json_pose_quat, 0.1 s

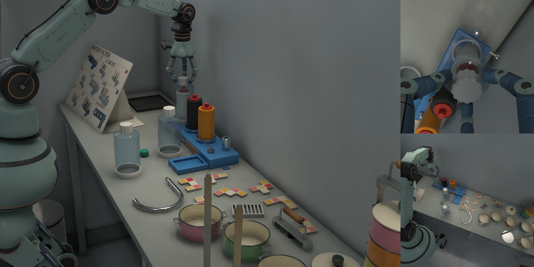R 595 166 215, 1 0 -100, 100 3 1, 47, tips 0 -31 147, 27 16 147, -28 16 147. Base. Camera -88 -1579 777, 37 85 -39, 92 -39 1
{"arm": {"position": [0.595, 0.166, 0.215], "rotation": [0.004, 0.698, 0.716, 0.001], "gripper": 0.047, "thumb": [0.000, -0.031, 0.147], "index": [0.027, 0.016, 0.147], "middle": [-0.028, 0.016, 0.147]}, "base": [0.000, 0.000, 0.000]}

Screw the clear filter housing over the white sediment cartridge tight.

{"arm": {"rotation": [0.002, 0.522, 0.853, -0.001], "index": [0.028, 0.016, 0.147]}}
